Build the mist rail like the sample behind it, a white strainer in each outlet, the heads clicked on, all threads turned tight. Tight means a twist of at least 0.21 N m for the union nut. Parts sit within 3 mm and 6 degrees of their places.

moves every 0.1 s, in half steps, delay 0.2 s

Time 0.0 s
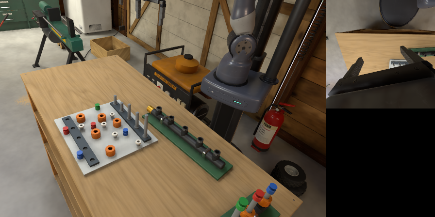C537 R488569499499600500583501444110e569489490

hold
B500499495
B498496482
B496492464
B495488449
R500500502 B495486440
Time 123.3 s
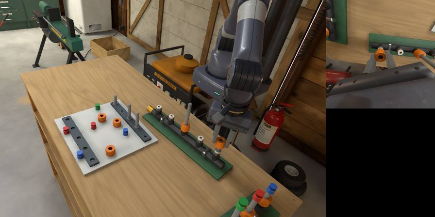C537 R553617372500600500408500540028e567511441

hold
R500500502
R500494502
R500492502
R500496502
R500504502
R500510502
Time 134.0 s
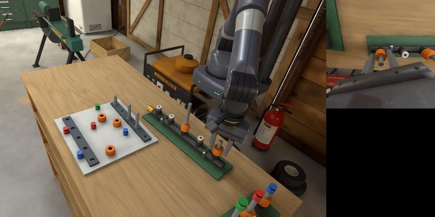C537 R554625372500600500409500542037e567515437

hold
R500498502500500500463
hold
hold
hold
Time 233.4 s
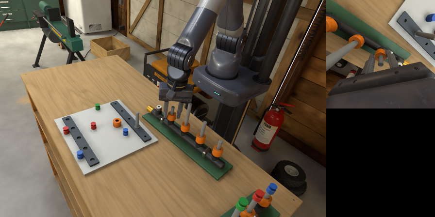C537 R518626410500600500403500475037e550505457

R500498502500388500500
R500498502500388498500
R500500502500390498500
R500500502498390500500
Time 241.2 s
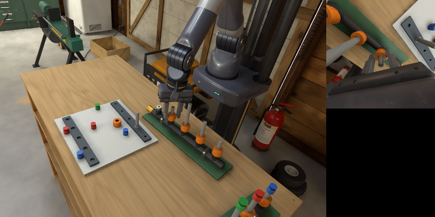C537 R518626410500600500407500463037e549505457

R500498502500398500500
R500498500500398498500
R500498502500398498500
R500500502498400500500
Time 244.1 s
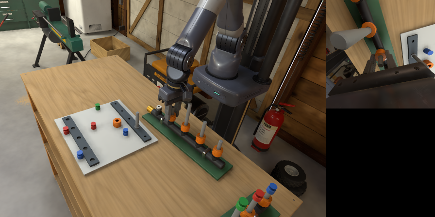C537 R517626410500600500415500447030e549505457

R500500502500534500500
hold
hold
R500500500500502500517
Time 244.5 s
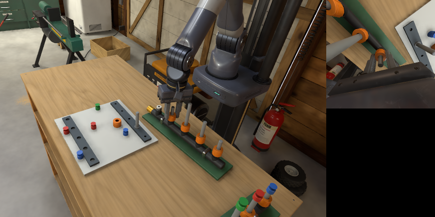C537 R517626410500600500405500469029e549505457

hold
hold
hold
R500496502
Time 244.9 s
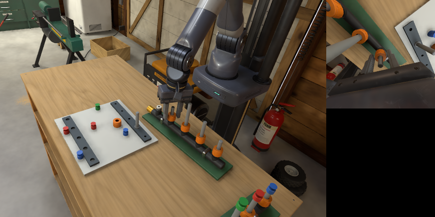C537 R517627410500600500405500470046e549505457

R500484502
R500466502
R500446502500502500500
R498432502500504500500
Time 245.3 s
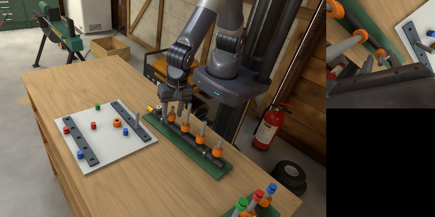C537 R517623410500600500405500470046e550504458

R478430499500508500500
R454440494500514500480
R433466489500518500500
R419494487500520500500
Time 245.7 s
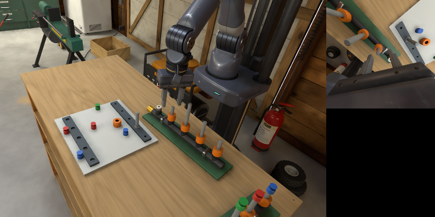C537 R512609409500600500403500476043e553500464

R413516486500520500500
R417528488500518500500
R433532491500516502500
R450530493500510502500
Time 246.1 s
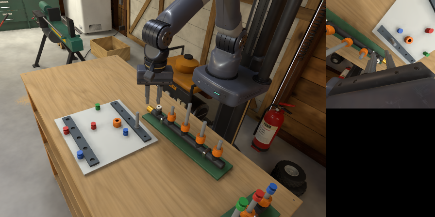C537 R495611406501600500400501491026e542507459

R470522496
R484514500500502500500
hold
hold
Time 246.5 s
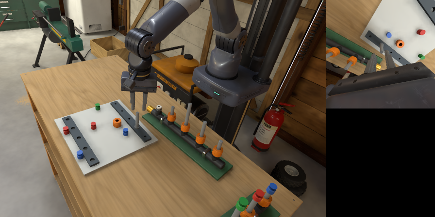C537 R487616405500600500400500496026e536513456

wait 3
R502498502
hold
hold
R502498502
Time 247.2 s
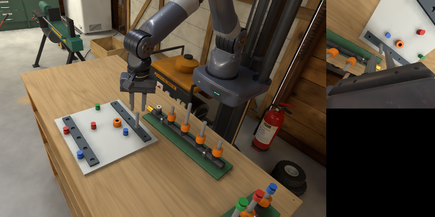C537 R487616405500600500400500496026e536513456

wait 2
R502510502
R502522502
R500530502
R500532502
R502528502
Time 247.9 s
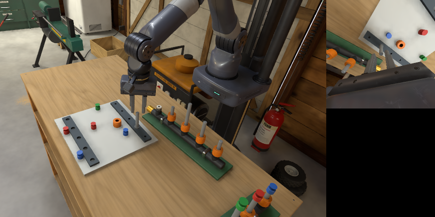C537 R487621405500600500400500496026e535514455

R502520502
R502512502
R500506502
hold
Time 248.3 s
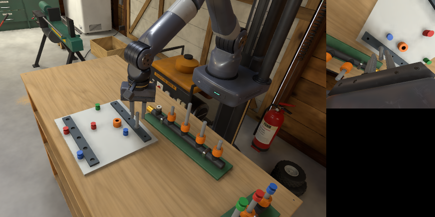C537 R487626405500600500400500496026e534516454

hold
R502498502500500502494
hold
R502498502500500500494
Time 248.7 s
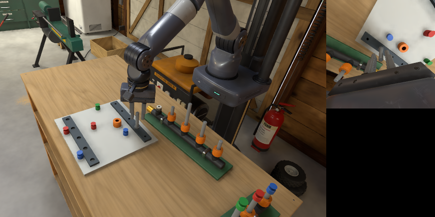C537 R487626405500600500400500496025e534516454

R500498502500500500494
hold
R500500502500500500495
hold
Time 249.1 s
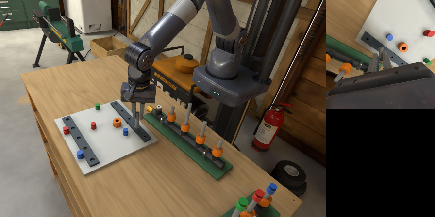C537 R487626405500600500400500496014e534516454

R502498502500500500496
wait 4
R502480502498502498500
R505460505498508498500
R518442519500518500500
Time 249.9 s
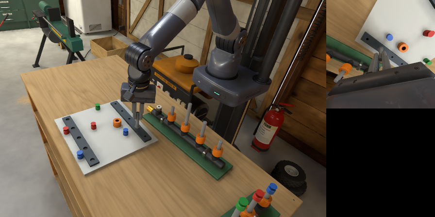C537 R487626405500600500400500496011e534516454

R534434535502526500500
R551440552500532500500
R566454564500534500500
R562476561500530500500
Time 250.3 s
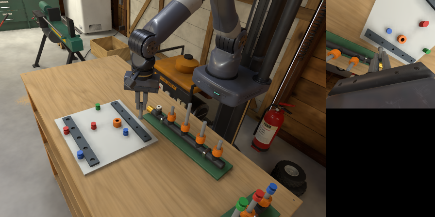C537 R492613410500600500401500511011e542506462

R551494552500522500500
R534504533500512500500
R520506519
hold
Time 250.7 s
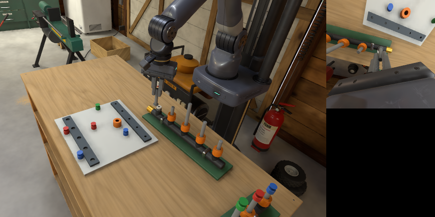C537 R504609422500600499405500531011e550498470

hold
R500500502
hold
hold
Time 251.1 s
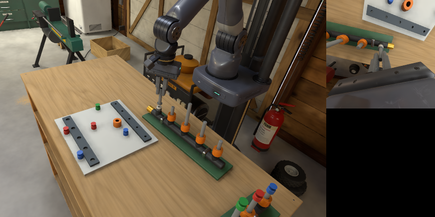C537 R506610423500600499405500531011e551498470

hold
hold
R498500502
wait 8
R502502500
R502506500
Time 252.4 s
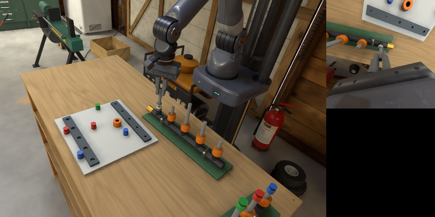C537 R505611423500600499405500531011e550498470

R502512502
R502514502
R500510502
R500504502
